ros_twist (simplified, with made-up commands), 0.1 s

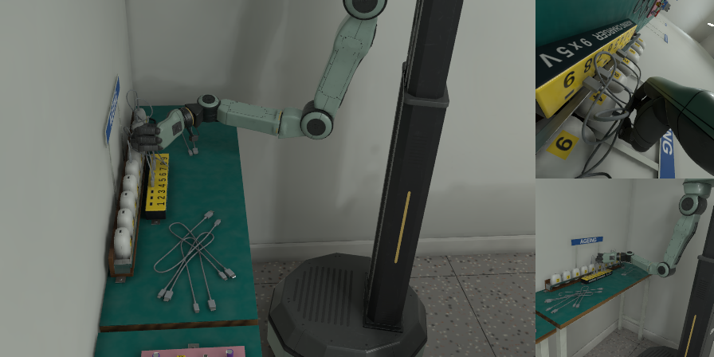R 717 163 131, 98 18 -10, -18 98 0, 0, tips 21 48 129, 25 64 132, 8 54 75, -13 52 67. Base. Camera 91 1732 1114, 11 -82 -56, -99 -16 4

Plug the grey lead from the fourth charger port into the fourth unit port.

twist: {linear: {x: 0.007, y: -0.004, z: -0.018}, angular: {x: 0.00, y: 0.00, z: 0.00}}
gripper: {position: 0.000}
thumb: {thumb_x: 0.000, thumb_y: 0.000, thumb_z: 0.000}
index: {index_x: 0.000, index_y: 0.000, index_z: 0.000}
middle: {middle_x: 0.000, middle_y: 0.000, middle_z: 0.000}
ring: {ring_x: 0.000, ring_y: 0.000, ring_z: 0.000}
cmd_vel: {linear: {x: 0.000, y: 0.000}, angular: {z: 0.00}}
